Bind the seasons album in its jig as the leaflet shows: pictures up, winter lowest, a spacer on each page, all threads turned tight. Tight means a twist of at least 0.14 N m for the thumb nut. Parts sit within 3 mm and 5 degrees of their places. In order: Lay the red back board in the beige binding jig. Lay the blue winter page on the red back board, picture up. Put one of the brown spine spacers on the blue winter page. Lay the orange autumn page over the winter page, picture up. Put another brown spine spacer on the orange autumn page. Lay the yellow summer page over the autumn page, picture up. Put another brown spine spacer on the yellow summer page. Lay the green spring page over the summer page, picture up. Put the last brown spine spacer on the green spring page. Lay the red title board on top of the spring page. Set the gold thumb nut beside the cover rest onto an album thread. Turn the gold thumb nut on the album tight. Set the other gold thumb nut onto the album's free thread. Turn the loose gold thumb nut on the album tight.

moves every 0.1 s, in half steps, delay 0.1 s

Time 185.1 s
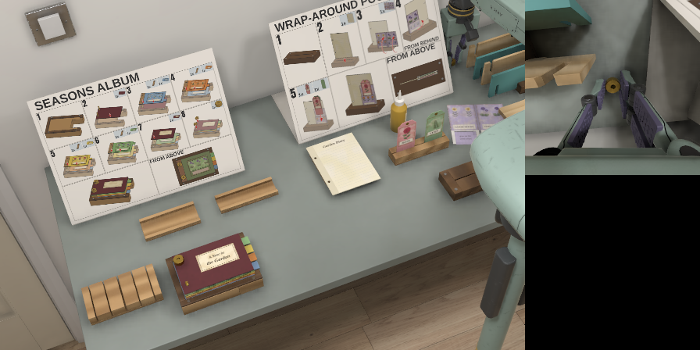C549 R598830627496600499403496474021e640774546

hold
hold
hold
R500488500
R503472500
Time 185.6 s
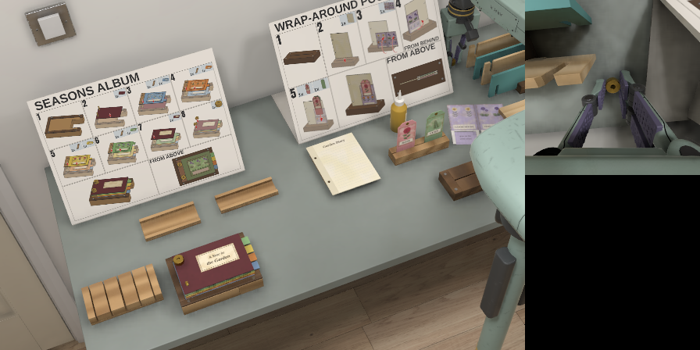C549 R599830627496600499403496474020e640774546

R506448500
R507430499
R509416497
R512414492
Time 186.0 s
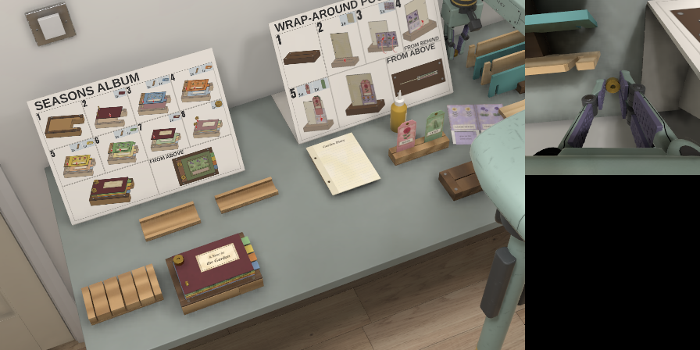C549 R600818627496600499403496474020e639767546

R515420469
R520430445
R522440424
R520446410
